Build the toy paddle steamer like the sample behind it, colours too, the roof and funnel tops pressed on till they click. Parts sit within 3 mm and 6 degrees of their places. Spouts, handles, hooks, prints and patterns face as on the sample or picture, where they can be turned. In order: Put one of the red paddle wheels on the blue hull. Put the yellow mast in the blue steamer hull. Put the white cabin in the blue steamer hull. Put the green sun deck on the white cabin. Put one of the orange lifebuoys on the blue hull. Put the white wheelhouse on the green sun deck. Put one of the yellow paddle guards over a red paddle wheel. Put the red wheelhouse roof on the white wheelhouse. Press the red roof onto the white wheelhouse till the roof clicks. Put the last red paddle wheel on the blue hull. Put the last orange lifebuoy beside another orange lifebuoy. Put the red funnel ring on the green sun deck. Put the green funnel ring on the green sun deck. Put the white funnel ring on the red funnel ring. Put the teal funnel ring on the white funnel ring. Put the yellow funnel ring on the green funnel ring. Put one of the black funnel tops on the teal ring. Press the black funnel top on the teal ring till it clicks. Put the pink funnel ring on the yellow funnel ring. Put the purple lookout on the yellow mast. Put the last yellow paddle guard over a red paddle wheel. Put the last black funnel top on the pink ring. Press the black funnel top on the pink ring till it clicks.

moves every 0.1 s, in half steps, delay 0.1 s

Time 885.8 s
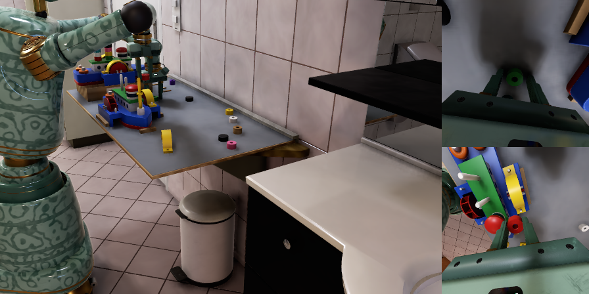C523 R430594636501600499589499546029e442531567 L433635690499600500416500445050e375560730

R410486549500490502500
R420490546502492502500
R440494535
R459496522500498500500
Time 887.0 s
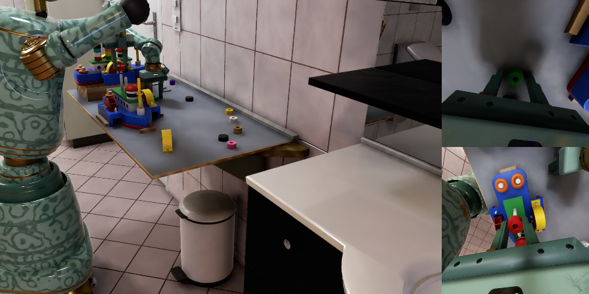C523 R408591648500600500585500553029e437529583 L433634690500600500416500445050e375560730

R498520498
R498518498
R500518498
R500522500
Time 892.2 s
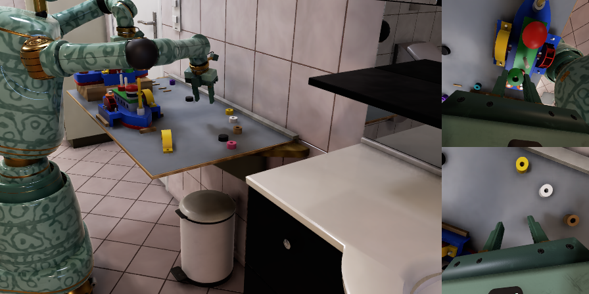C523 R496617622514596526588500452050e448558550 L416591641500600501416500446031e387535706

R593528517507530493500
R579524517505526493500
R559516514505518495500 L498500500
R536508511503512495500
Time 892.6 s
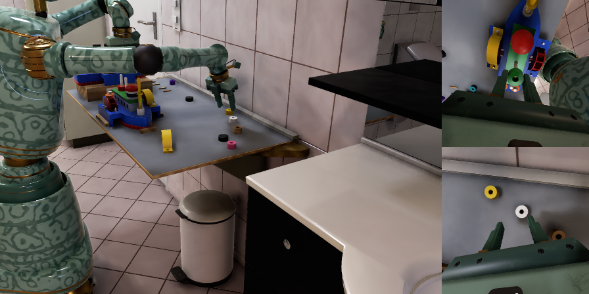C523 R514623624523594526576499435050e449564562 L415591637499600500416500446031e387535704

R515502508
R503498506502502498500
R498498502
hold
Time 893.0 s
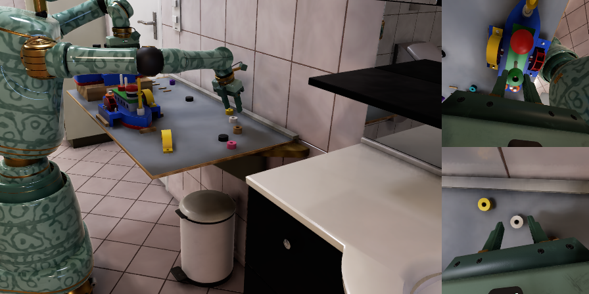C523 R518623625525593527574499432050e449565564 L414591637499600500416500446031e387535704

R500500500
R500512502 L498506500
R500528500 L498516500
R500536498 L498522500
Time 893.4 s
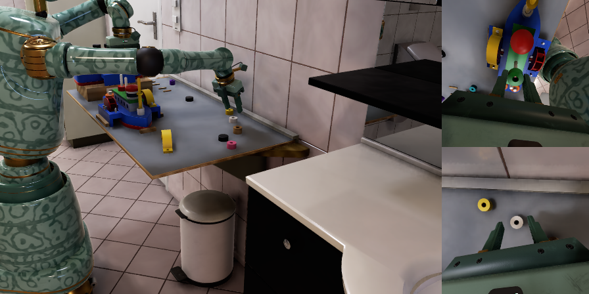C523 R518625626525593527574499433050e449566564 L414592637499600500416500446031e388536704

R500536498 L498520500
R498530500 L498516500
R498522500 L500518500
R498512500 L500528500
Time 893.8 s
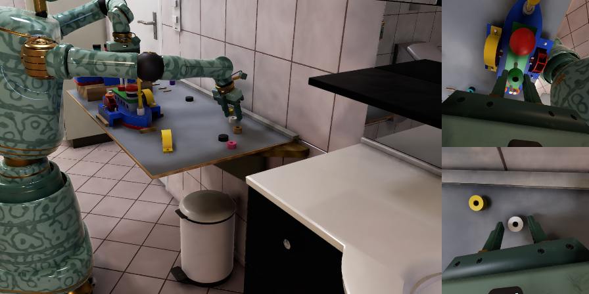C523 R518633625525593527574499433050e449570565 L414596637499600500416500446031e388538705

L498542500
L498550500
R500498500 L498552498
L498542498
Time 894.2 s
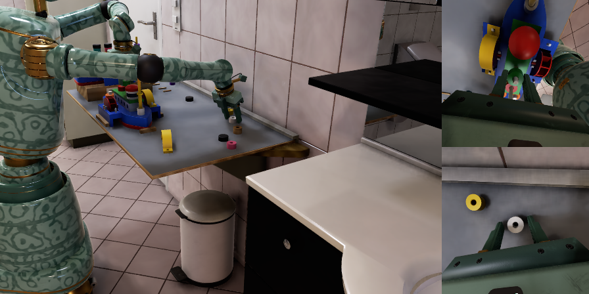C523 R518634625525593527574499433050e449570565 L414605638499600501416500446031e390544705

L500530498498500500500
L498516500
L500504500500500500500
hold
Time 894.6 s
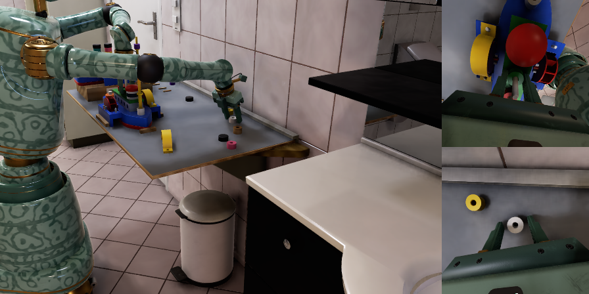C523 R518634625525593527574499433050e449570565 L414611637499600500416499446031e391547705

hold
L498500500
hold
R498498500500500500478 L498500500500500500519
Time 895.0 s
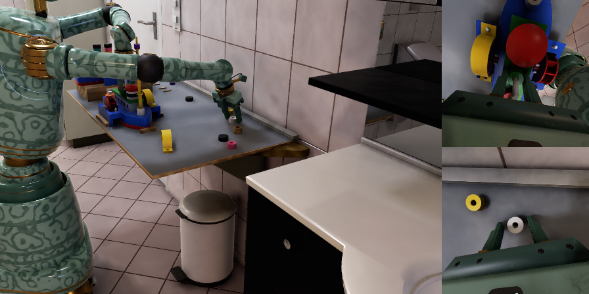C523 R518634625525593527574499433050e449570565 L414611637499600500416499446031e391547705

hold
hold
hold
R498496498 L498496500
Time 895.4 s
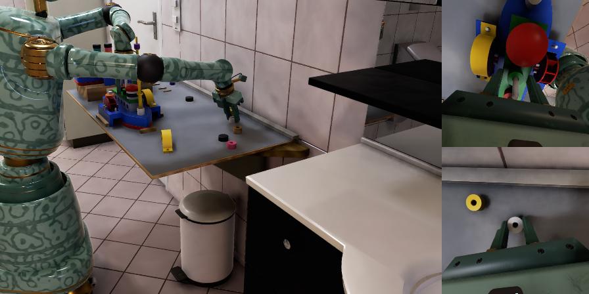C523 R518634625525593527574499433029e449570565 L414611637499600500416499446050e391547705

R492484501500496500500 L500478500
R480466505500492500500 L500454502
R451454511500484500500 L497426519
R422452517500476500500 L490414542
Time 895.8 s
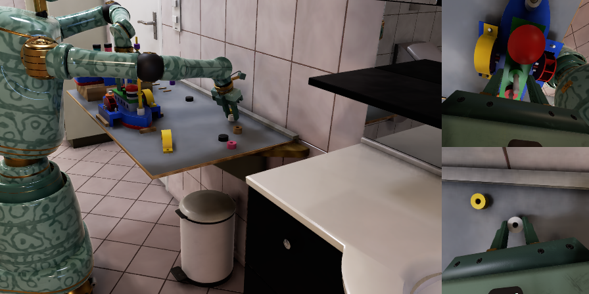C523 R515630626524593528577499436029e449567561 L415605638499600500416499446050e389541706

R404456520500468500500e498462444 L486426571
R398458523500466500500 L487456593
R396460523500466502500 L491496604
R396458521500466502500 L495528606
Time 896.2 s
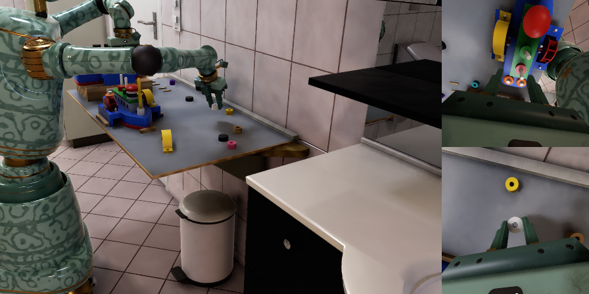C523 R496621631518593533589499454029e448559551 L413592654499600500416499446050e377536720

R398458521500464502500 L500550601
R398458521500464502500 L504560598
R396460523500464502500 L510562598502498500500
R396458521500466500500 L516562597
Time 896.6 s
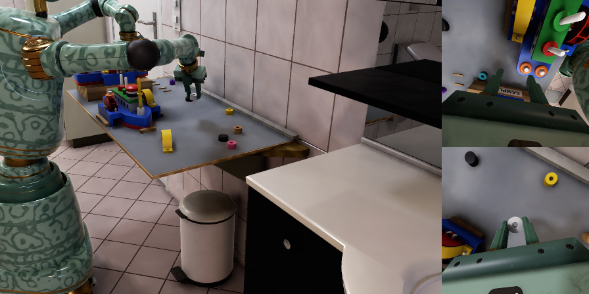C523 R475612635509593536597499477029e447555546 L413603675499600500416499446050e367543733

R396458521500464500500 L522562594
R396458521498464502500 L527562591
R396460521498464502500 L531556587
R396460521500466502500 L529550579
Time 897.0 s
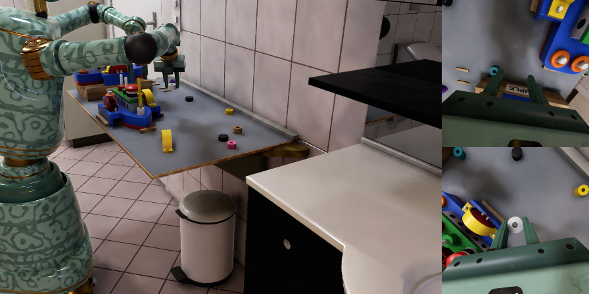C523 R451603640499593537600499506029e447550548 L419617697499600500416499445050e361551739

R396460521500466502500 L525540559
R394460521500464502500e497468533 L518526540
R394462519500464502500e497472535 L511514519
R394464519500464502500e497476539 L503502506
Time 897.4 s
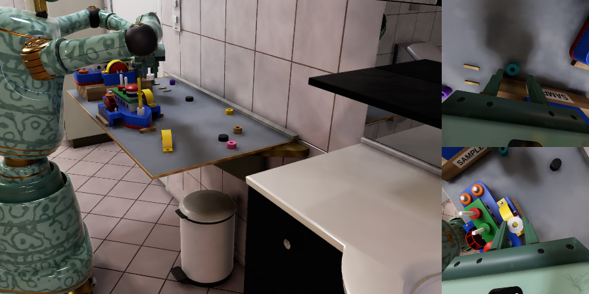C523 R429595644489593535595500530029e446544554 L423624707499600500416499445050e360554740

R402474518500466500500
R410484517500470500500
R429492514500476502500
R453494509500484502500
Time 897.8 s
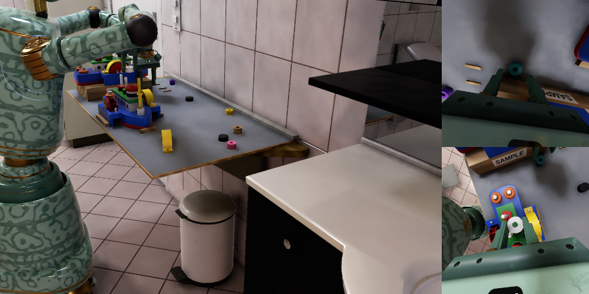C523 R412591648483593532588500548029e446541563 L423624707499600500416500445050e360554740

R476496503500492502500
R490498501
hold
hold
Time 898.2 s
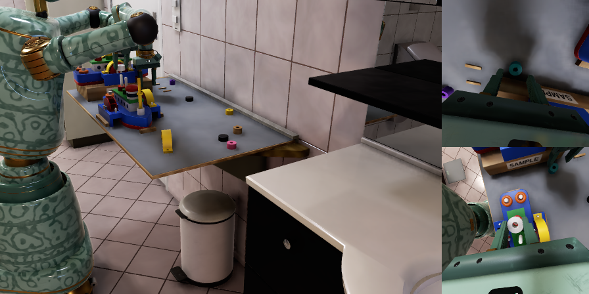C523 R408591649480593531585500553029e446541564 L423624707500600500416500445050e360554740

hold
R500510498 L500516500
R500520498 L500532500
R500522500 L500540498498500500500
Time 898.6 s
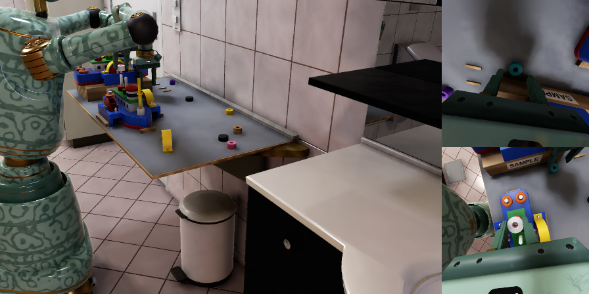C523 R408592648480593531585500553029e446542564 L423626707499600500416500445050e361556740

R500520500 L500536498
R498520498 L498530498
R498524498 L498522500
R498536500 L500512500
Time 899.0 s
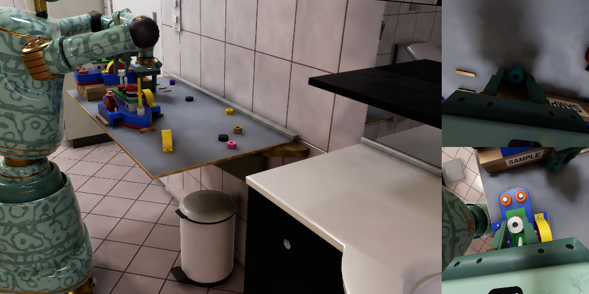C523 R408597649480593531585500553029e447545565 L423633707499600499416499445050e361560740

R498544500
R500540500
R500530498
R498516498
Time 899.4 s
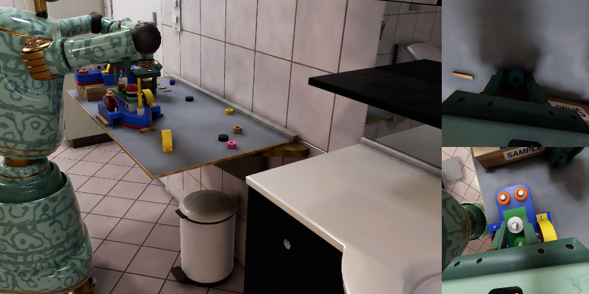C523 R408605649480593531585501553029e448549565 L423634707499600500416499445050e362560739

hold
hold
R500500500500500500521 L498498500500500500478
hold
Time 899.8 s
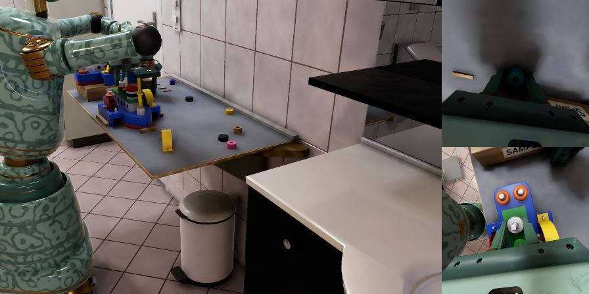C523 R408606648480593531585500553029e448549565 L423634707499600500416499445050e361560740

hold
hold
R498486500
R498466498
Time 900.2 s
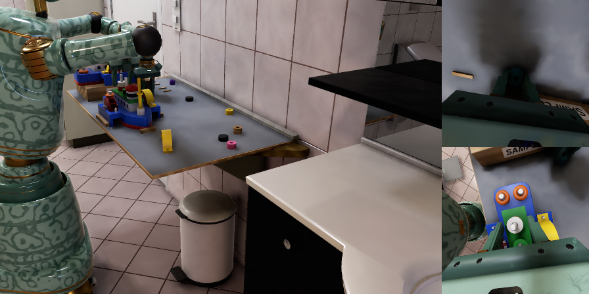C523 R408606648480593531585501552050e448549565 L423634707499600499416499445030e361560740

R508446499500502500500
R524428499500508500500
R549440501502518500500 L500500498
R579478503502528502500
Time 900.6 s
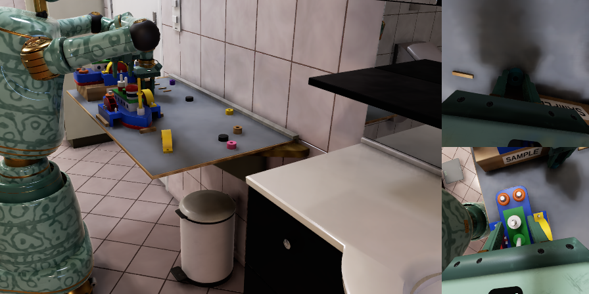C523 R411594649481593533587500549050e446543562 L423634707499600499416499445030e361560740

R601512502502534502500 L499488496
R607528501502538502500 L499468492
R605530501504538499500 L492448475
R605532501504538499500 L485434450
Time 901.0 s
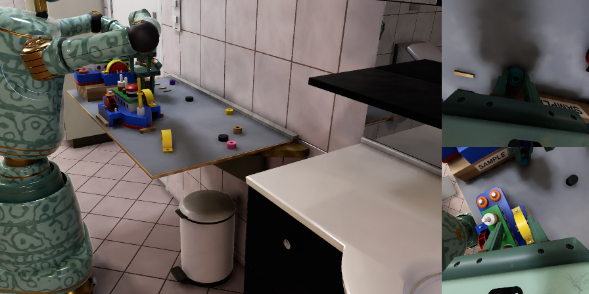C523 R432597649489592538597501526050e447548556 L423630705500600500416499445030e361557739

R607534501504538499500e502516488 L482430428
R607536501504538497500e503518493 L478432416
R607534501504538497500e504522501 L475434413
R607534501504538497500 L475436413
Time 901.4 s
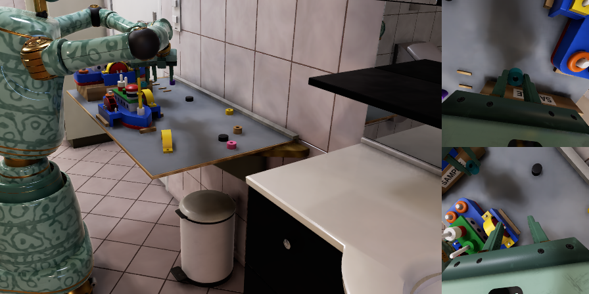C523 R454604649500591542600500499050e448552555 L419616690500600500416500445030e365549736

R609534500504538497500 L475436413500502500500
R607534501504538497500 L475436411
R607534501504538497500 L475438409
R607534501504538497500 L477440408
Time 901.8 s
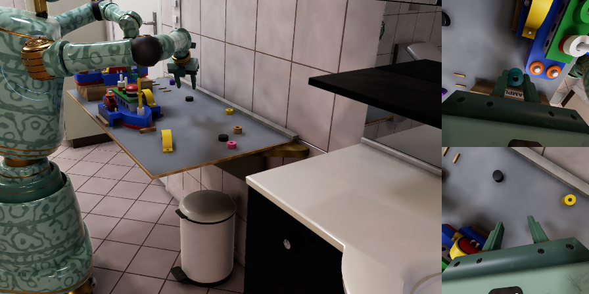C523 R477611649512590542596500472050e449557558 L414602672500600500416500446030e372542728

R607536499504538497500 L477446412
R607534501503538495500 L478456416
R601532500503536495500 L480468428
R593530501503534495500 L484482448
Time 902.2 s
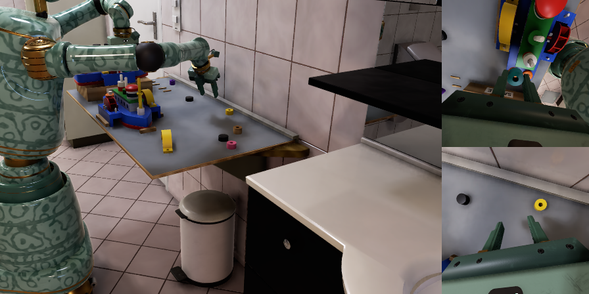C523 R500618649524589539585500448050e449563567 L409592653500600500416500446030e379536718

R577524501502528498500 L491492469
R555518502502520498500 L496498486
R531510502502512498500
R512502500
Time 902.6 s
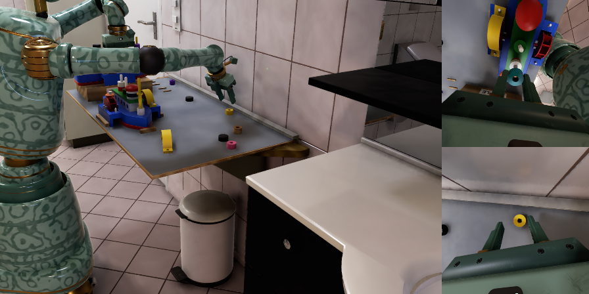C523 R514623649531588535575500433050e448567577 L408591648499600500416499446030e381535715

hold
hold
hold
R500516500 L498508500
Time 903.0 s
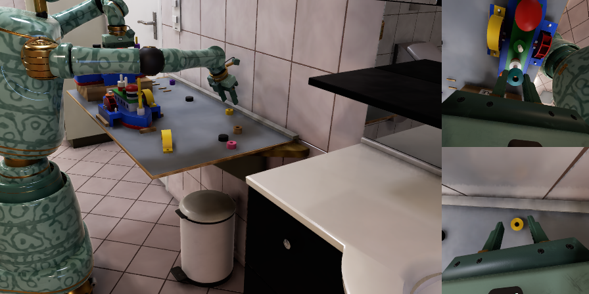C523 R515623649532588535574500433050e448567577 L408591648499600500416499446030e381535715

R500532500 L498516502
R498540500 L498520502
R498534500500500498500 L500518500
R498528500 L498514498
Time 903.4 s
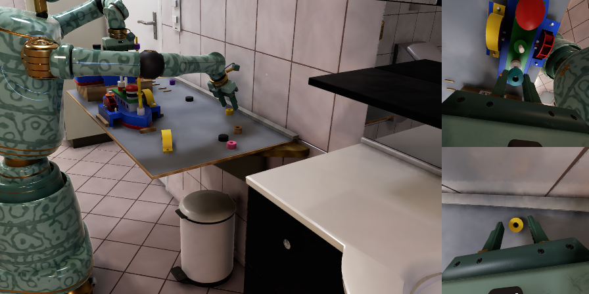C523 R515631649533588535574499433050e447571578 L408595648499600500416499446030e382538716

R498520500 L498514498
R498512500 L498520500
L500526500
L500526500
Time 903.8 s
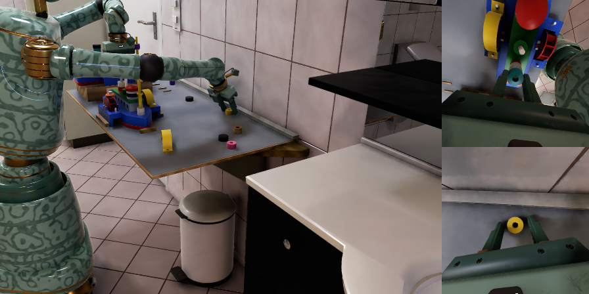C523 R515634649533588535574499433050e447573579 L408600648499600500416499446030e382540716

L498520498
L498512498
hold
hold
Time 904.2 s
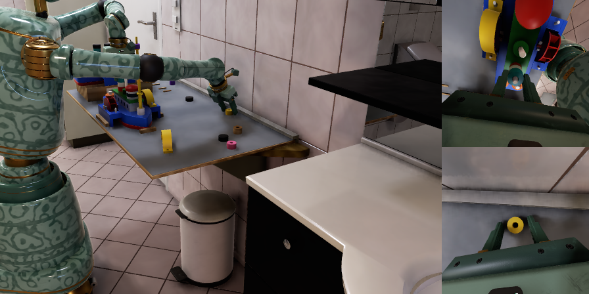C523 R515634649533588535574499433050e447573579 L408602648499600500416499446030e383542716

hold
R500498500500500500478 L500500500500500500523
hold
hold
hold
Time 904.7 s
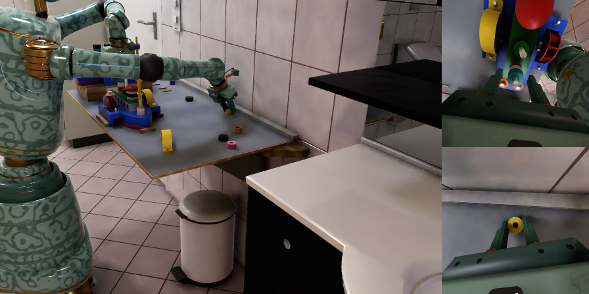C523 R515634649533588535574499433030e447573579 L408602648499600500416499446053e383542716

L498486500
L498464500
L514450510500496498500
L542450528498490498500
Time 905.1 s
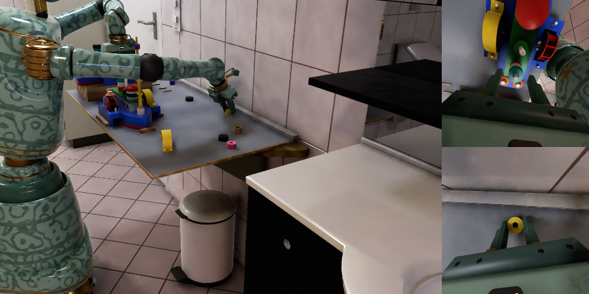C523 R515634649533588535574499433030e447573579 L409596649500600500416500445053e382538716

L567472547496484499500
L581504557495480497500
L585532560497478496500
L587544560497478496500
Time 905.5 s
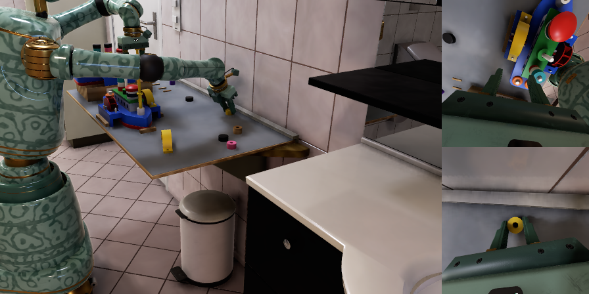C523 R515634649533588535574499433030e447573579 L425595660501600497424499435053e380540719

L585550558497480494500
L583552559497480494500
R494488499500498500500 L583552559497478494500
R486472498500494500500 L585552557497478494500
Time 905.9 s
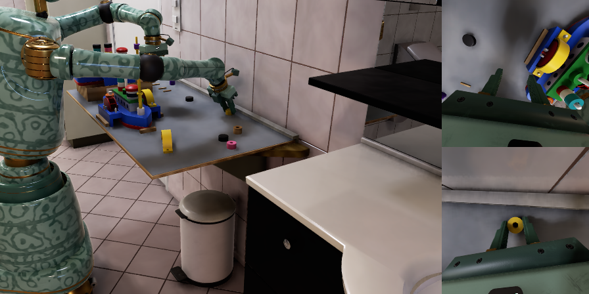C523 R515633649533588535574499433030e447573578 L443606672505600494435498424053e382548719

R465456497500486500500 L585554557497480494500
R432450494500476500500 L585554557497480494500
R408450491500468500500 L581552555499480492500
R398452490500462500500 L576548552499482492500
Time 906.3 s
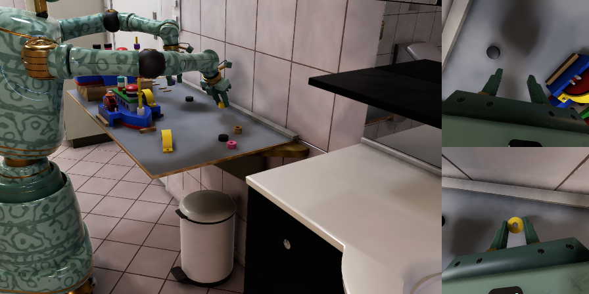C523 R503624648527588540584499445030e449566565 L460617684508599493447498415053e388557714

R396454491500460500500 L563540544499486494500
R393454489500460502500 L545528530499488496500
R393454489500462502500 L527516516
R393454489498460502500e494472460 L511506506
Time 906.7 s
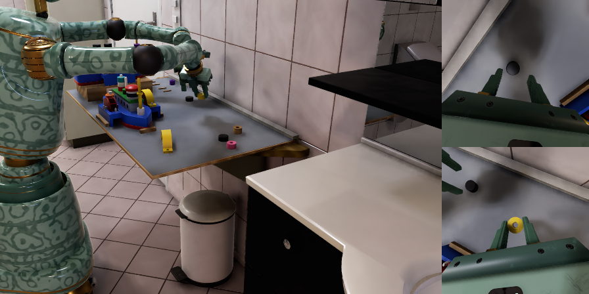C523 R481615646516588546595499470030e449560553 L470623692511599492455498411053e393562707

R393456489498460502500e493470467
R393458489498460502500e492472471
R393456489500460502500
R393456489500460502500
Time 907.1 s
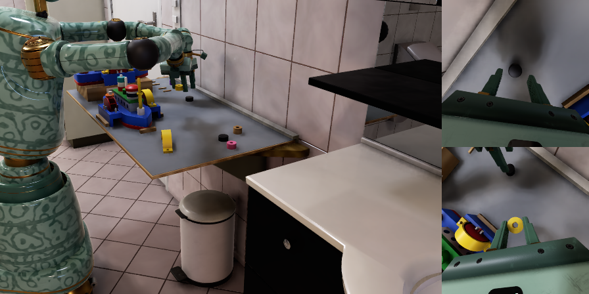C523 R459606644502588548600499498030e447554546 L471623692512599493455499411053e393562706

R393458487500462502500
R393456487500462502500
R393456487500460500500
R393460487498460500500
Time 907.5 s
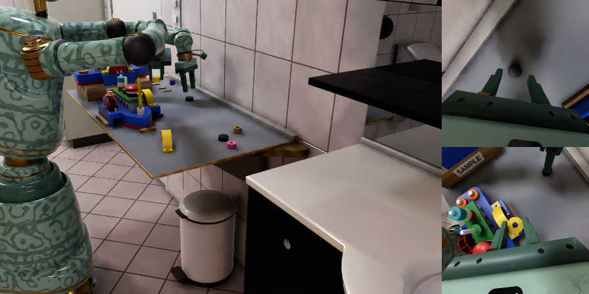C523 R438597641489588547597499525030e446551543 L471624692512599493455499411053e393563706

R397466488498462502500
R406472489500464502500
R424480489500470502500
R444488492500478502500
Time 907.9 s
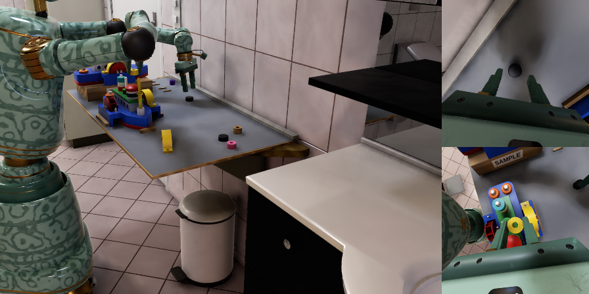C523 R419591639477588542588500548030e446548545 L471624692512599493455499411053e393563706

R467494497500488502500
R484498498
hold
hold
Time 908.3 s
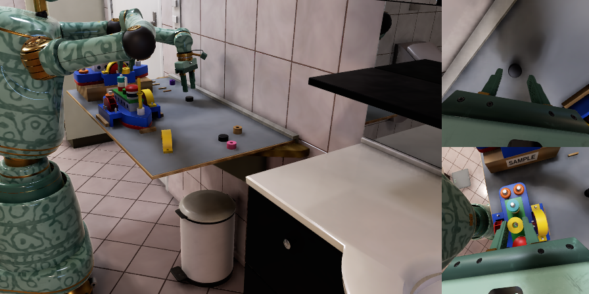C523 R414591638474588541585500552030e446548546 L471624692512599493455499411053e393563706

hold
R498510500e500498498 L500516498
R498520500 L500532498
R500522500 L500540498
R500520500 L500534500
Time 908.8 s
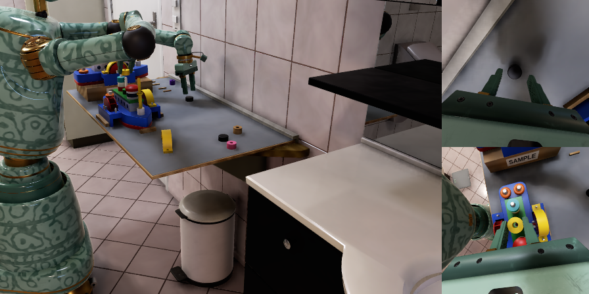C523 R414594638474588541585500552030e446549546 L471629692512599493455499411053e393566705

R498520498 L498528500
R498522498 L498520500
R498534500 L498512500
R498544500
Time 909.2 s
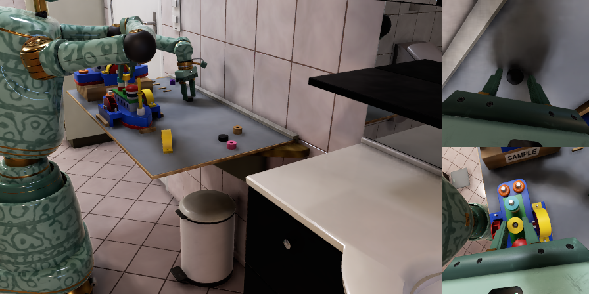C523 R414598638474588541585500552030e447551546 L471634692512599493455499411053e393569705

R498542500
R500530498
R498514498
hold
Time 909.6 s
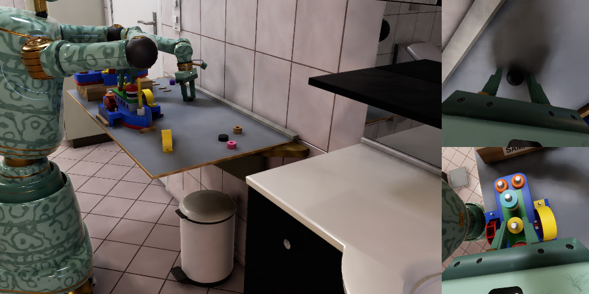C523 R414606638474588541585501552030e447555546 L471634692512599493455499411053e393569705

R498500500
hold
R500500500500500500520 L500500498500498500478
hold
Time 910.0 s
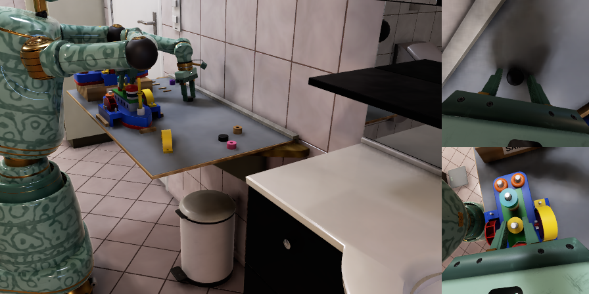C523 R414606638474588541585500552048e447555546 L471634692512599493455499411038e393569705

hold
hold
R498494500 L498494500
R498476500 L494476499500502500500
R502456498 L487454494500504500500
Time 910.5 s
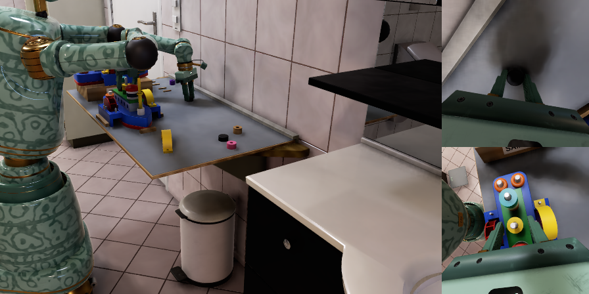C523 R414606638474588541585501552050e447554546 L471634692512599493455499410033e393567706

R521442489498500498500 L471432478500508500500
R543440478495500497500 L450422465500512500500
R570466464493500495500 L433426453500516500500
R588500453489498494500 L420438447500518500500
